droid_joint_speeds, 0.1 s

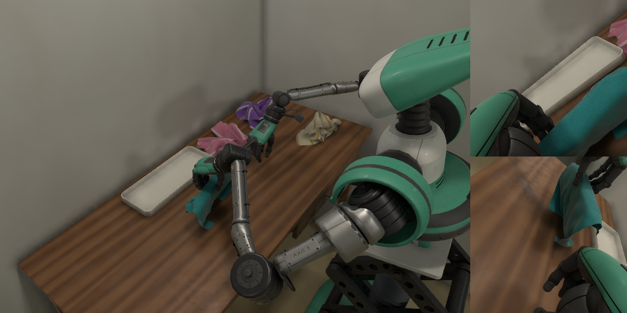R joints 81 48 -80 95 100 -57 -39, 516 -100 861, 0 -1 -100, 21 98 -1, 12, tips 15 28 124, 15 65 125, 6 44 74, -10 40 66, -22 39 59. L joints 55 48 -46 116 36 -79 47, 553 165 920, 11 0 -99, -99 7 -11, 27, tips 19 -19 125, 20 -62 127, 4 -59 127, -13 -54 122, -28 -51 109. Torso joints 222. Base. Camera -20 814 1708, 46 -63 -62, -83 -56 -4

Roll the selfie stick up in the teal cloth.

[0.00, 0.00, 0.00, 0.00, 0.00, 0.00, 0.00, 0.87, 0.000, 0.000, 0.000, 0.000, 0.000, 0.000, 0.000, 0.000, 0.000, 0.000, 0.000, 0.000, 0.000, 0.000, 0.000, 0.10, -0.03, 0.08, -0.02, 0.01, 0.00, -0.04, 0.88, 0.000, 0.000, 0.000, -0.001, 0.009, 0.007, 0.005, 0.014, 0.004, 0.000, 0.000, 0.000, 0.000, 0.000, 0.000, 0.000, 0.000, 0.000, 0.00]
